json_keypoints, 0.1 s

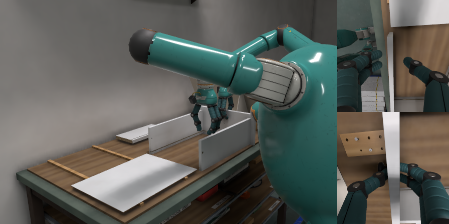R 442 -238 122, -1 -2 -100, 3 100 -2, 9, tips 0 -12 145, 12 15 145, -12 15 146. L 335 94 160, 0 1 -100, 99 -11 0, 39, tips 0 29 145, 12 -27 147, -12 -28 147. Base. Camera -258 976 480, 64 -73 -24, -76 -65 -3
{"right": {"points": [443.0, -235.6, 242.5, 441.1, -252.4, 122.8, 442.0, -223.1, 122.2], "thumb": [0.0, -11.6, 144.7], "index": [11.5, 14.9, 145.5], "middle": [-11.5, 14.8, 145.7]}, "left": {"points": [335.0, 93.2, 279.6, 363.8, 91.3, 159.5, 305.2, 97.5, 159.8], "thumb": [0.0, 28.6, 145.5], "index": [11.5, -27.4, 146.8], "middle": [-11.5, -27.7, 146.6]}, "base": [0.0, 0.0, 0.000]}

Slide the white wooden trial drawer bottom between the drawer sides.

{"right": {"points": [442.6, -236.1, 243.3, 440.7, -248.0, 123.5, 441.2, -228.0, 123.1], "thumb": [0.0, 17.4, 127.6], "index": [11.5, -11.0, 131.6], "middle": [-11.5, -8.7, 133.8]}, "left": {"points": [331.6, 91.2, 278.6, 361.3, 90.1, 158.6, 301.8, 92.8, 158.6], "thumb": [0.0, 29.0, 145.6], "index": [11.5, -27.6, 147.3], "middle": [-11.5, -28.2, 147.0]}, "base": [0.1, 0.0, 0.000]}
